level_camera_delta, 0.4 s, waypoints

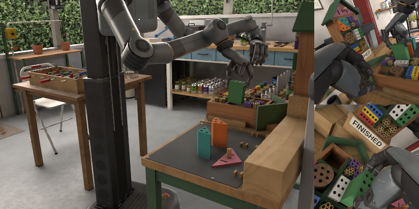R 309 268 1132, -5 100 1, 80 5 -60, 54, tips 17 10 124, 27 81 124, 6 81 125, -14 43 56. L 438 230 1365, -27 85 -46, -19 42 89, 10, tips 17 -34 123, 25 -60 124, 6 -60 125, -14 -60 121. Base. Camera 441, -1 29 96, 100 3 0

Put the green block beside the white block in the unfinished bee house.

R502508499500500500485t501508500i500497500m500496499r500500500 L500500500500500500499t500500500i500500501m500499500r500500500
